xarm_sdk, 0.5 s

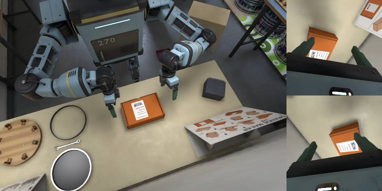R 418 -112 1045, 31 -1 -95, -93 19 -31, 110. L 426 191 1048, 32 -1 -95, 94 16 31, 110. Base. Camera 761 -58 1873, -39 12 -91, 31 95 -1
right.set_servo_cartesian([418.3, -111.6, 1045.0, -161.9, 2.7, -100.4])
right.set_gripper_position(848)
left.set_servo_cartesian([425.6, 190.8, 1047.6, 161.8, 3.6, 98.3])
left.set_gripper_position(846)
base.move(0.0, 0.0, 0.0)

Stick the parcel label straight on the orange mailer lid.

right.set_servo_cartesian([418.2, -111.8, 1044.6, -162.0, 2.7, -100.5])
left.set_servo_cartesian([424.6, 189.3, 1045.6, 161.8, 3.6, 98.3])
base.move(-0.1, 0.0, 0.0)
